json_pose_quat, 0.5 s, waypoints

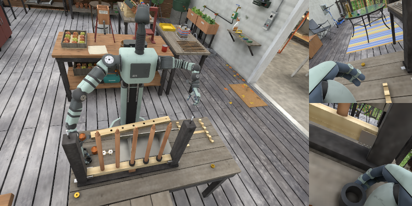R 491 -407 656, 8 46 -88, 99 -17 1, 35, tips 13 15 105, 20 63 105, 5 62 105, -8 34 52. L 301 400 959, 21 -45 -87, -90 -43 0, 53, tips 13 -6 105, 20 -72 105, 5 -72 105, -8 -33 55. Base. Camera 1131 -265 1814, -67 29 -68, 26 95 15
{"right": {"position": [0.491, -0.407, 0.656], "rotation": [0.153, -0.741, -0.627, -0.186], "gripper": 0.035, "thumb": [0.013, 0.015, 0.105], "index": [0.020, 0.063, 0.105], "middle": [0.005, 0.062, 0.105], "ring": [-0.008, 0.034, 0.052]}, "left": {"position": [0.301, 0.400, 0.959], "rotation": [0.136, 0.817, -0.518, 0.216], "gripper": 0.053, "thumb": [0.013, -0.006, 0.105], "index": [0.020, -0.072, 0.105], "middle": [0.005, -0.072, 0.105], "ring": [-0.008, -0.033, 0.055]}, "base": [0.000, 0.000, 0.000]}

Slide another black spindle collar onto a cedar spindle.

{"right": {"position": [0.491, -0.407, 0.665], "gripper": 0.020, "thumb": [0.013, 0.025, 0.102], "index": [0.020, 0.057, 0.104], "middle": [0.005, 0.058, 0.104], "ring": [-0.008, 0.034, 0.048]}, "left": {"position": [0.301, 0.399, 0.960], "gripper": 0.054, "middle": [0.005, -0.073, 0.105], "ring": [-0.008, -0.034, 0.055]}}
